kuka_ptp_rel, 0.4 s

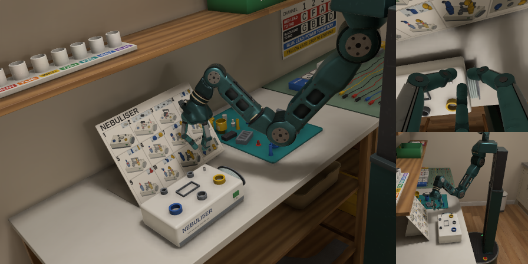R joints -39 31 108 15 -100 166, 423 323 145, -1 2 -100, -47 -88 -1, 20, tips 0 -18 153, 16 9 152, -16 9 153. Torso joints 662. Base. Camera -641 886 827, 78 -41 -47, -52 -84 -13

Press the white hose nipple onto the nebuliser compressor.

PTP_REL {A1 11.62, A2 0.60, A3 -2.02, A4 0.74, A5 0.70, A6 -1.26}
GRIP(20.0)
